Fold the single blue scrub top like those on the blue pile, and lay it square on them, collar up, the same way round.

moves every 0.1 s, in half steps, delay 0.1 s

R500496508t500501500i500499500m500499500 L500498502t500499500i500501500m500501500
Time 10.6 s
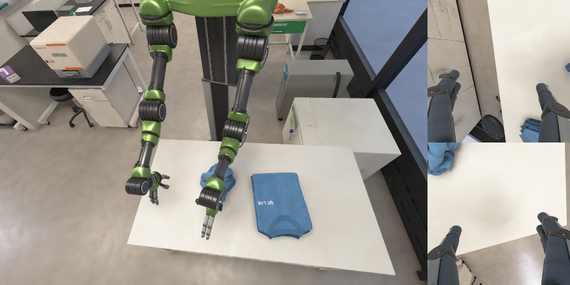C556 R408743341500600500467500406126t500425646i512574647m488574647e414658405 L476743298484588455529548583126t500575645i512426647m488426647e509683391

R499498504498502502500t500509500i500491500m500491500 L503498503500498502500t500491500i500509500m500509500
R497500497493504505500t500512500i500488500m500488500 L510496500500494502500t500488500i500512500m500512500
R494502490486506507500t500511499i500489499m500489499 L517494498499488504500t500489500i500511500m500511500
R492504488482508508500t500510499i500490499m500490499 L521492496499484506500t500489500i500511500m500511500
R491506486479510510500t500511500i500489500m500489500 L526490495500480508500t500489500i500511500m500511500
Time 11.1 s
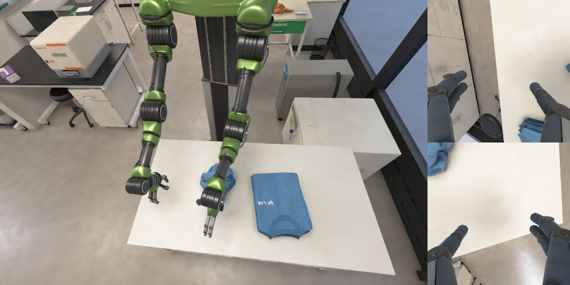C556 R407744339497600496465495406105t500438646i512560647m488560647e414660406 L478742298485587454525548584106t500562646i512439647m488439647e509684391

R489506485477514511500t500512500i500488500m500488500 L531490497500478510500t500489500i500511500m500511500
R489504485475516511500t500512500i500488500m500488500 L536488496500476510500t500489500i500511500m500511500
R492502488471518512500t500504500i500497500m500497500 L540490494500474510500t500489500i500511500m500511500
R495498495469522512500t500515499i500488500m500488500 L542486493499470512500t500496500i500503500m500503500
R500496502465524511500t500503500i500498500m500498500 L548486494501468515500t500485498i500511499m500511499
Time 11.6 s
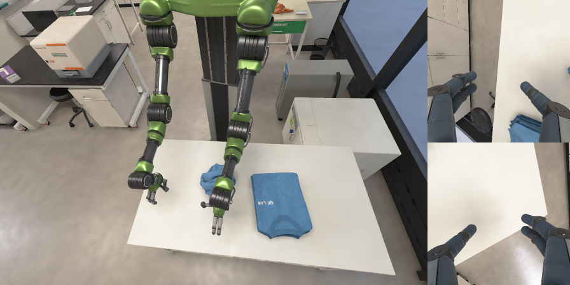C556 R405745335488597479456476413077t500453645i512546647m488546647e415673415 L485741296487586451507550586072t500545646i512456647m488456647e513685392

R503490513465528511500t500515498i500488499m500488499 L550484497501466515500t500498500i500502500m500502500
R509488524463530508500t500497500i500501500m500501500 L553484499501464515500t500486498i500512499m500512499
R516484538464532504500 L551482499501464515500t500504500i500499500m500499500
R526482551465532501500 L553482501503464515500
R535480565468534497500 L553482501503466515500i500495500m500495500
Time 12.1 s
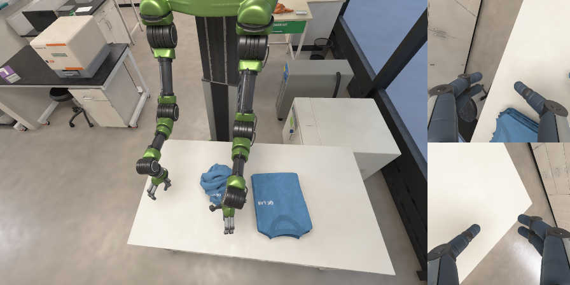C556 R406743338476588459442453433066t500458645i512541647m488541647e419690433 L495738295490586449480548585057t500537645i512463646m488463646e519687394

R545482575471536494500 L552482505505466515500
R553484585476536489500 L552482505504466517500
R564488592479536483500 L552480507504466517500
R572492593484536478500 L553482510504466517500
R580498593490534473500 L553482512504466517500
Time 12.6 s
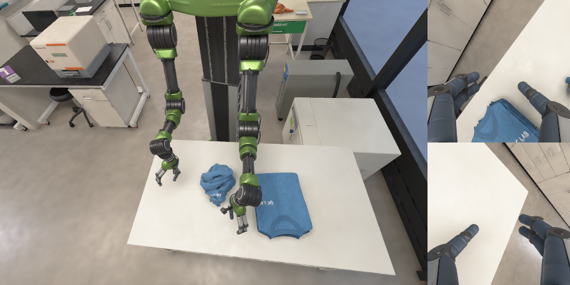C556 R417740354470581450425448460068t500457645i512542647m488542647e424703457 L507734295493586450454541578065t500542645i512459646m488459646e525689395

R586502586496532471500 L552482514504466517500
R591508581503530470500 L550480515504466517500
R594510574507526469500 L550478517506466518500
R600510569509524467500 L549478519506466518500
R604508560514522466500 L549476521508466518500
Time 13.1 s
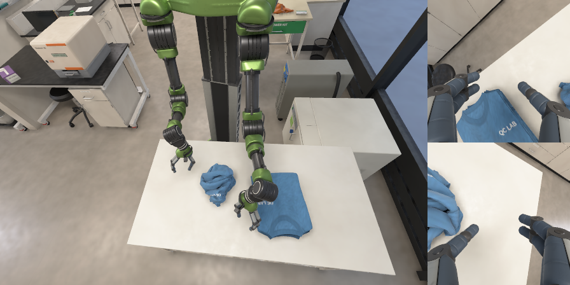C556 R436741371476587456409465480068t500456645i512542647m488542647e426707475 L518731298494587452431531565065t500542645i512459646m488459646e531692399

R607510554517520467500 L550478523508468518500
R604520549521516470500 L548478525508468520500
R598538550526510475500 L547476527508468520500
R587550550529504480500 L545476528508470520500
R577556550530498486500 L541474529508472518500
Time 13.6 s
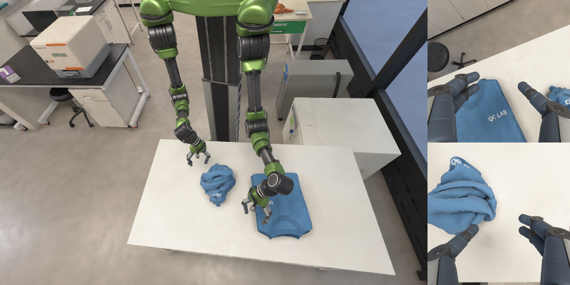C556 R458746382491595471402487489068t500456645i512542647m488542647e427707479 L528726303492589455414517548065t500542645i512459646m488459646e536694402

R567554549527498490500 L537478529508476518500
R559552548526498491500 L533478528507478516500
R552546544524498493500 L529480525507480516500
R544540540522498495500 L524480524505482513500
R537532535517498496500 L520484521506484511500
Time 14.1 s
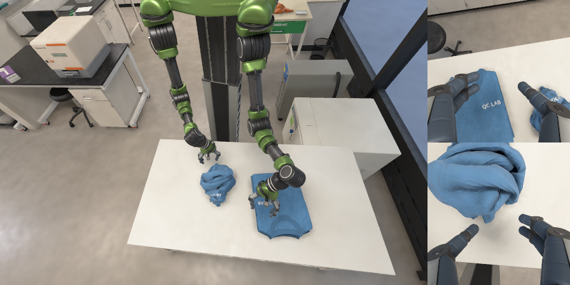C556 R472757392498600491401496486068t500456645i512542647m488542647e428707477 L535722308488590458406503533065t500542645i512459646m488459646e540696406

R532526532515498495500 L516486520504488509500
R522518523511500496500 L513488515503490507500
R511510515
hold
R499500504
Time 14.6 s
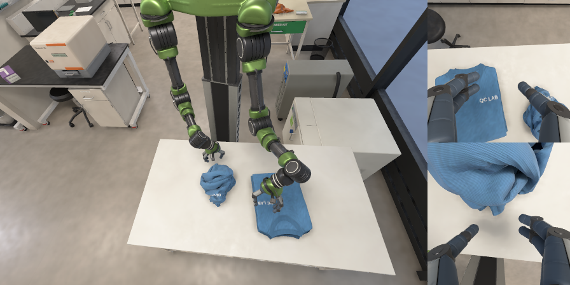C556 R477762397500600500401500485068t500456645i512542647m488542647e430707476 L539720311486591460403497525065t500542645i512459646m488459646e541697408

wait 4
R499498504 L497496505
hold
hold
R497498503
hold
hold
hold
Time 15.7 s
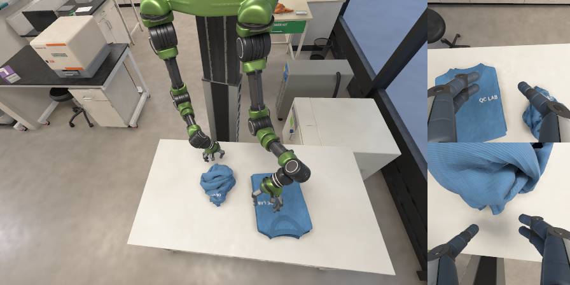C556 R477762398500600500401500485068t500456645i512542647m488542647e429707476 L538719311486591460403497525065t500542645i512459646m488459646e541697408

R500514502t500505500i500495500m500495500
R500530500
R500550498500498500500t500505500i500495500m500495500
R501562496t500505500i500495500m500495500
R503570497t500504500i500497500m500497500
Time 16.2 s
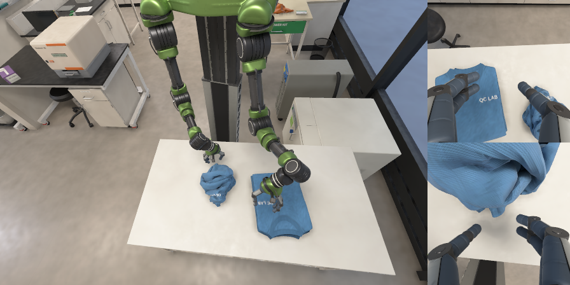C556 R477767397500600500401500485059t500462645i512537647m488537647e430707476 L538719311486591460403497525065t500542645i512459646m488459646e541697408

R503570497500500500500t500514497i500489498m500489498
R503562497t500504500i500496500m500496500
R501550496t500498501i500501500m500501500
R500532500i500504501m500504501
hold
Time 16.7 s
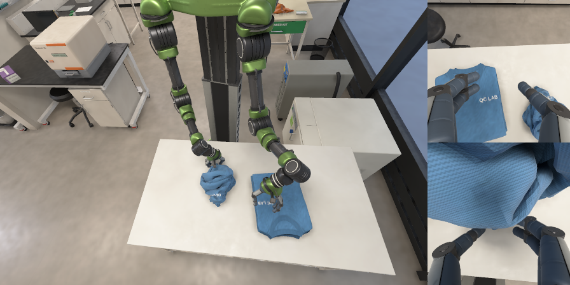C556 R478780396500600500401500484048t500467645i512532646m488532646e431706473 L538719311486591460403497525065t500542645i512459646m488459646e541697408

R500504502
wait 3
R498500502
R498504502
R498508502
R500510502
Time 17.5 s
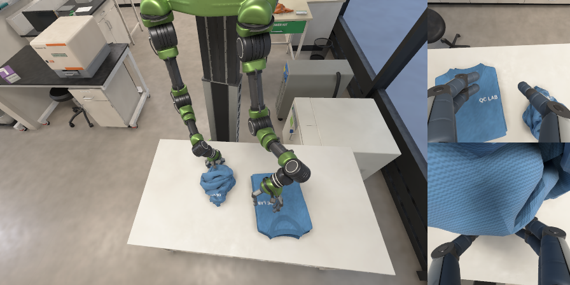C556 R478782396500600500401500484051t500465646i512534647m488534647e431706472 L538719311486591460403497525065t500542645i512459646m488459646e541697408

R500510502
R499510504
R500510502
R499512504
R500512502
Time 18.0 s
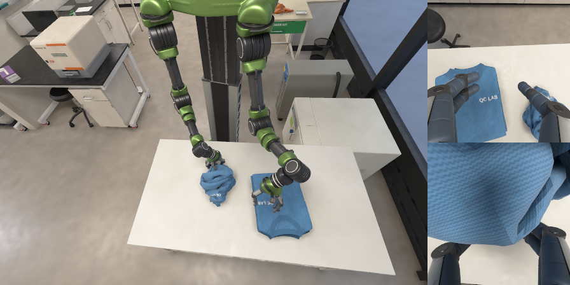C556 R478784396500600500401500484051t500465646i512534647m488534647e431706472 L538719311486591460403497525065t500542645i512459646m488459646e541697408

R500512502
R500510502
R497510503
R497498503
hold
